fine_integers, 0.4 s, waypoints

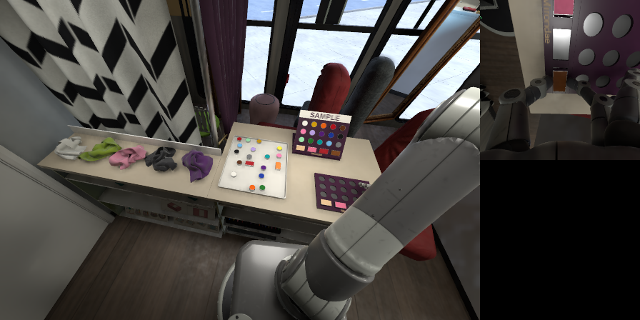R 382 -392 36, 1 0 -100, 99 -11 1, 24, tips 0 -26 176, 30 119 162, 0 22 178, -30 115 165. Base. Camera 15 164 772, 62 6 -78, 10 -99 0
38182,-39167,3639,23288,20948,165,2434,0,-2551,17619,3035,11887,16220,0,2213,17808,-3034,11462,16550,0,0,0

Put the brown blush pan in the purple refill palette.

38188,-39156,3528,23278,20942,186,2685,0,-2754,17612,3034,11954,16170,0,2423,17809,-3034,11562,16550,-1,0,0
